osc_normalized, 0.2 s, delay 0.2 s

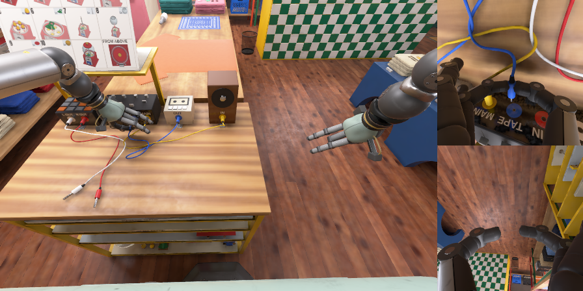R 503 -416 100, 31 -12 -94, 1 99 -12, 25, tips 0 -22 128, 23 102 129, 0 20 131, -23 102 129. L 647 331 38, 12 -33 -94, 10 94 -32, 4, tips 0 14 129, 23 -76 146, 0 -8 131, -23 -76 146. Base. Camera 132 -2 542, 64 -1 -77, -2 -100 0

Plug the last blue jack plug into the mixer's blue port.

[0.000, 0.000, 0.000, 0.000, 0.000, 0.000, 0.61, 0.000, 0.000, 0.000, 0.000, 0.000, 0.000, 0.000, 0.000, 0.000, 0.000, 0.000, 0.000, 0.073, 0.012, -0.006, 0.000, 0.071, 0.029, 1.00, 0.000, 0.000, 0.000, 0.000, 0.000, 0.000, 0.000, 0.000, 0.000, 0.000, 0.000, 0.000, 0.000, 0.000, 0.000]
